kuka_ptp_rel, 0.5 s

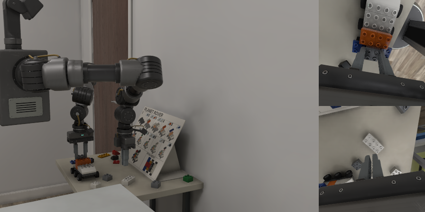R joints 94 30 -121 118 -62 -10 -1, 427 -221 92, 0 0 -100, -7 -100 0, 6. L joints 86 -7 -113 117 -71 -14 -61, 318 1 78, 0 -1 -100, -100 7 0, 31. Torso joints 793. Base. Camera -253 -1456 571, 56 81 -16, 82 -57 1

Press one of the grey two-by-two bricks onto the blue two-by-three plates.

R: PTP_REL {A1 0.04, A2 -0.02, A3 0.02, A4 -0.06, A5 -0.02, A6 0.10, A7 -0.03}
R: GRIP(7.8)
L: PTP_REL {A1 -0.24, A2 -0.04, A3 -0.17, A4 -0.51, A5 0.00, A6 0.22, A7 -0.39}
L: GRIP(19.8)
